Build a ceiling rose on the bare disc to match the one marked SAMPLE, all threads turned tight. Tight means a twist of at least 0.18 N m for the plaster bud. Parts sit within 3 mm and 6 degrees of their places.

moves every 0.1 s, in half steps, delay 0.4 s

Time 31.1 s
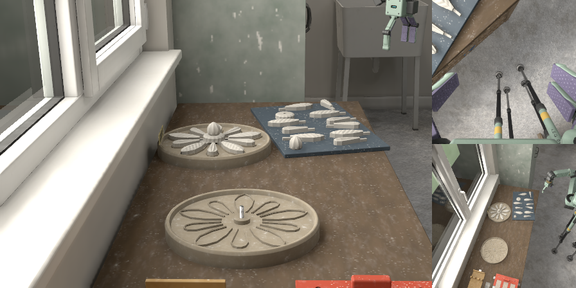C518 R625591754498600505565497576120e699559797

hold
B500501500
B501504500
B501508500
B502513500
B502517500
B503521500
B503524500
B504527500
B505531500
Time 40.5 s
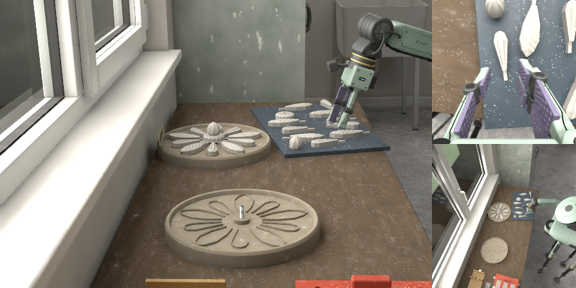C518 R573624679467594497489500599039e675598706

R479500495
hold
R500500500
hold
hold
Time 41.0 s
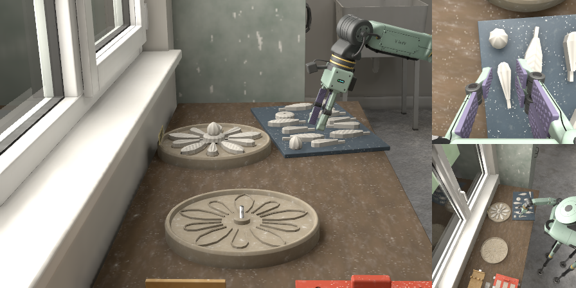C518 R559625676466594497490500600034e660594710

R500518500498502500500
R500538500
R500542502
R500534502
R500526500
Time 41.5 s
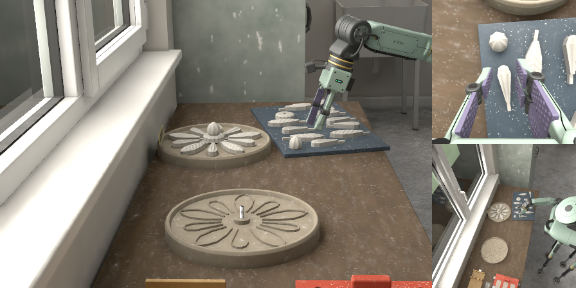C518 R558625676466594497491500600034e659594710

R500518498
R500508500
hold
hold
R500500500500500500483
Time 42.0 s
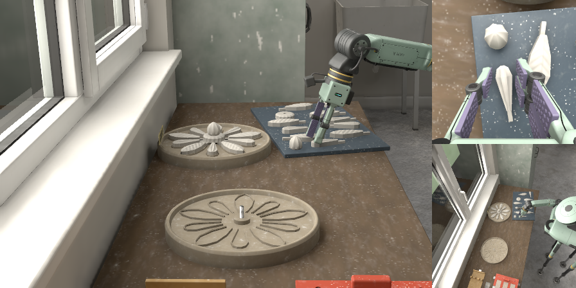C518 R558634676466594496491501600034e661599710

hold
hold
hold
hold
hold
hold
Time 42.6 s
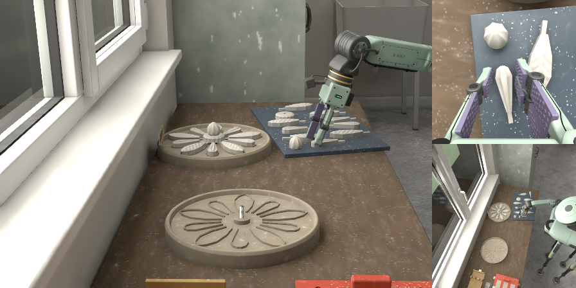C518 R558634676466594496491501600030e661599710

R500500500500500500490
hold
hold
hold
hold
R500486500
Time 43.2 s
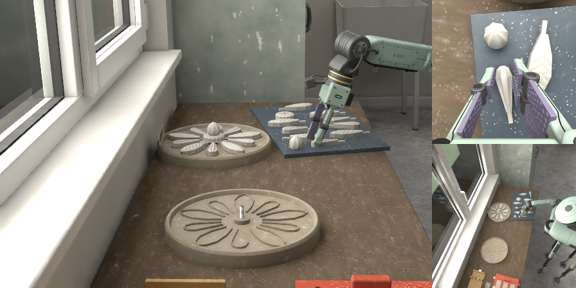C518 R558634676466594496491501600025e661599710

R497470496504496499500
R487452482512484500500e462466503
R472442461522468499500
R455436436533452502500
R441436409541440504500
R434446390540436511500
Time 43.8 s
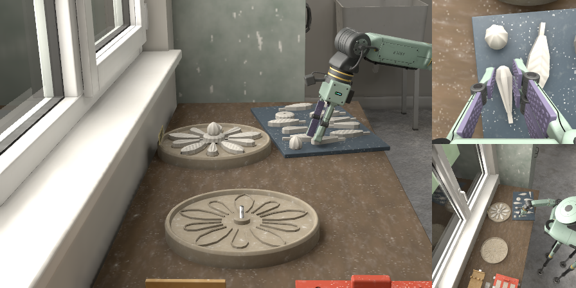C518 R558632676466594497490500600024e660597710

R433458380536434515500
R438476373528432514500
R443488365521430509500
R449498364517432506500
R455500363517432504500
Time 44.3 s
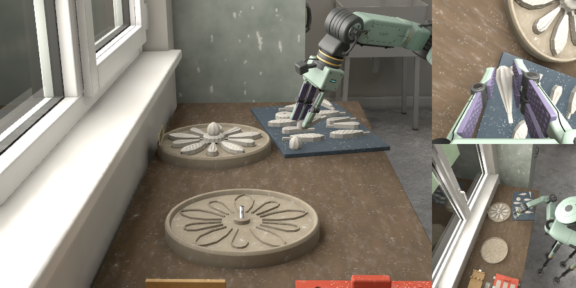C518 R546616657462592509450471582024e636580709

R458500354517430504500e389496441
R463500352516430502500
R473502350513430494500
R481504349512430484500
R489512344510428470500
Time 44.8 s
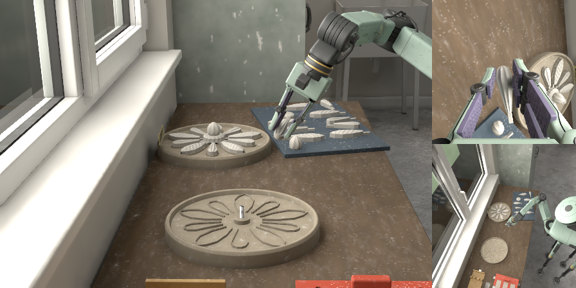C518 R531612622451587501417453531024e606571699

R495520347510426456500
R503528346507424447500e394546345
R510534351502424443500
R515536377497430448500
R516528409492442459500
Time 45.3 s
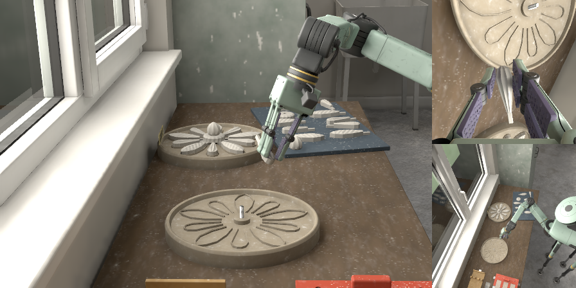C518 R524613583466593485413463469024e577570675

R511520446492462475500
R503512477497484490500
hold
R500500500
hold
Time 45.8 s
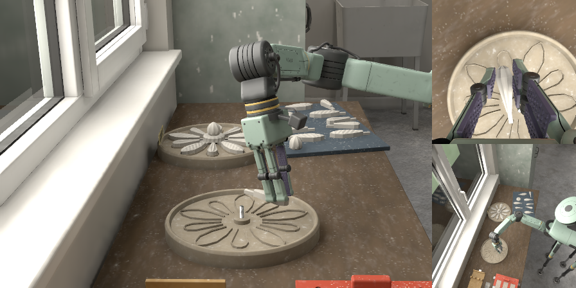C518 R526621548524595482442499418024e556583635

hold
R506502503500498500500
R511508507
R513520506500496498500
R511528505
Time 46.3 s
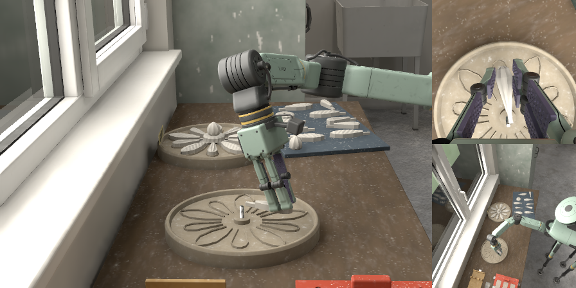C518 R527623545529594482448500415024e556585631

R504532501
R500526502
R500520500
R500514500
R500508500
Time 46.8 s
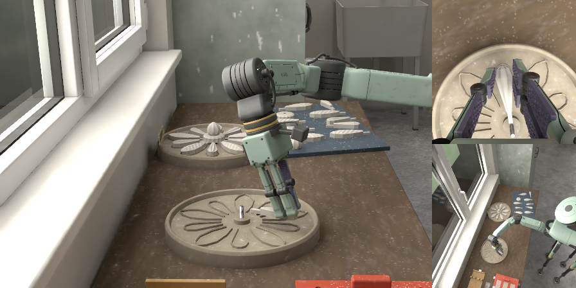C518 R529627547531594483450501413024e555587633

R500506500
hold
hold
hold
R500500500498500500510
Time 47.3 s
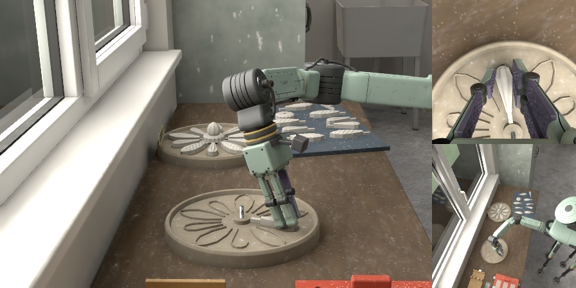C518 R529631547531594483450501413024e555590634

hold
R500500500500500500500
hold
R500498500
R500486502
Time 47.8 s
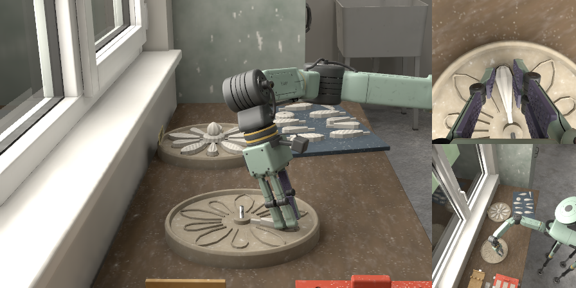C518 R529632547530594482450500413029e555590634

R499474506501504504515
R490458528502518518500
R477450556503534534500
R465444598501550552500
R461446629499562567500
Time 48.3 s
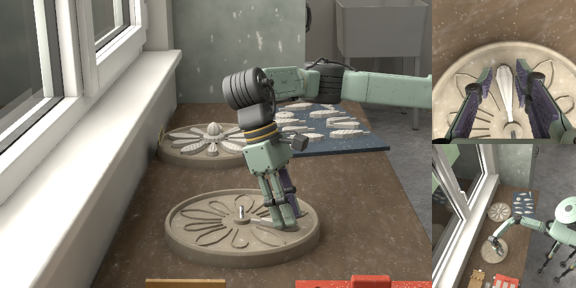C518 R529630547530594483450500413035e555590634

R467454644495564567500
R474464649494562557500e600464642
R483478656491562540500e600488623
R494490660491562521500e597500606
R505498657489560506500
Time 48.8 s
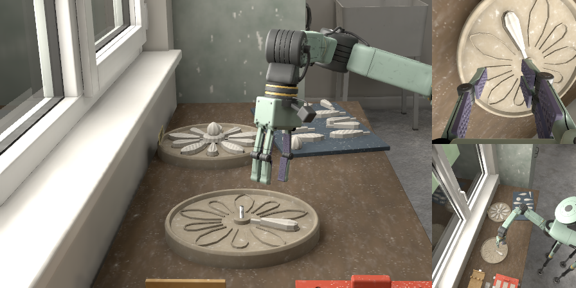C518 R522617569481596481425473440050e565576659

R515500653488558500500
R527502654487560496500
R537502650487560496500
R547502647488560498500
R553502638488558498500e605518542
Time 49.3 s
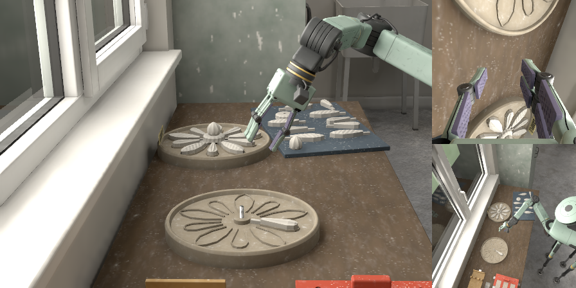C518 R521612610450586495415449489050e592572690

R561502635488560498500e608518536
R568502626488560498500e607516528
R577502623486562498500
R582506612481558497500
R587516605473556494500
